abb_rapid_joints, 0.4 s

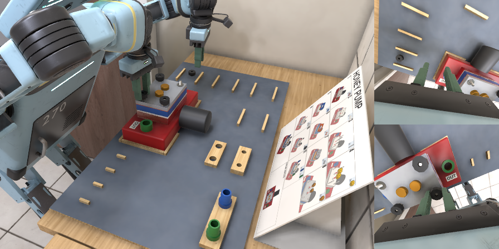R joints 153 -4 -97 103 -56 74 111, 310 102 142, 0 0 -100, -20 -98 0, 27. L joints 125 70 -74 121 105 -109 -117, 398 341 155, 0 0 -100, 16 -99 0, 39. Torso joints 397. Base. Camera 714 -551 626, -29 73 -62, 92 38 1
T_ROB_R: MoveAbsJ [153.2,-4.1,-97.4,102.7,-56.2,74.1,111.4], vmax, fine, tool0;
T_ROB_R: g_MoveTo 27.0;
T_ROB_L: MoveAbsJ [125.4,70.2,-73.5,120.5,105.3,-109.0,-117.4], vmax, fine, tool0;
T_ROB_L: g_MoveTo 38.6;
Set_torso [397.1];
Set_base [0.0,0.0,0.0];

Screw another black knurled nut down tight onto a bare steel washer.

T_ROB_R: MoveAbsJ [159.2,-5.0,-102.3,102.8,-50.1,68.8,154.8], vmax, fine, tool0;
T_ROB_R: g_MoveTo 21.7;
T_ROB_L: MoveAbsJ [125.4,70.1,-73.5,120.5,105.3,-109.0,-117.4], vmax, fine, tool0;
Set_base [0.0,-0.1,0.0];
